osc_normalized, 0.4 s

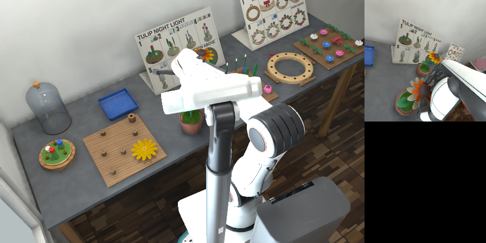R 506 -27 212, 1 0 -100, 82 -57 1, 28, tips 23 32 154, 24 101 155, 9 62 105, -14 57 94, -31 56 84. Base. Camera -375 340 1153, 61 -22 -76, -40 -92 -5

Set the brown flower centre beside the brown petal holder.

[0.001, -0.004, 0.030, 0.000, 0.000, 0.000, 0.72, 0.002, 0.042, 0.003, -0.001, -0.026, 0.002, 0.000, 0.000, 0.000, 0.000, 0.000, 0.000, 0.000, 0.000, 0.000, 0.000, 0.000, 0.000]
